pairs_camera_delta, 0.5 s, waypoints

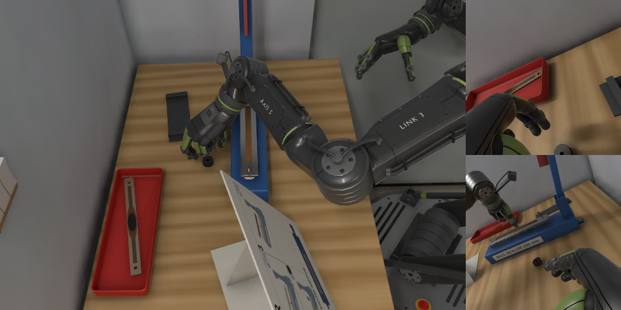R 364 -194 1045, -22 96 -16, -93 -16 32, 96, tips 15 -12 123, 21 106 124, 4 106 125, -13 107 122, -28 104 102. L -60 -17 1021, 5 62 78, 92 -33 20, 52, tips 15 -13 124, 23 -80 125, 7 -80 125, -10 -40 66, -22 -39 59. Base. Camera 839, -5 -63 -78

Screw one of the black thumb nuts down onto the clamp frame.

R: position x=+0 y=+0 z=+0 rotation rx=+0.0 ry=-0.1 rz=+0.0 thumb thumb_x=+0 thumb_y=+0 thumb_z=+0 | L: position x=-3 y=+13 z=+13 rotation rx=-0.2 ry=-1.1 rz=-0.3 grip=-2 thumb thumb_x=+0 thumb_y=-3 thumb_z=+0 index index_x=+0 index_y=+3 index_z=+0 middle middle_x=+0 middle_y=+3 middle_z=+0 ring ring_x=+0 ring_y=+0 ring_z=+0 little little_x=+0 little_y=+0 little_z=+0 | base forward=+0 left=+0 turn_left=+0.0
